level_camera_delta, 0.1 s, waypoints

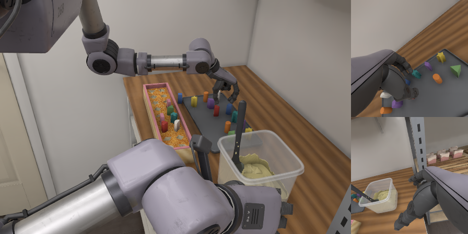R 127 401 359, 2 68 73, 99 7 -9, 96, tips 15 -12 123, 26 105 124, 5 106 125, -16 106 122, -40 102 103. L 198 583 982, 0 100 -1, -96 0 -26, 41, tips 15 -19 124, 23 -74 125, 5 -74 125, -11 -40 66, -27 -37 59. Base. Camera 698, 1 56 83, 100 -3 0

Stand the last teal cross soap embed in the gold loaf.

R500501500499500499500t500500500 L555530515501498501501t500500500i500500500m500499500r500500499l500500499 B500500500
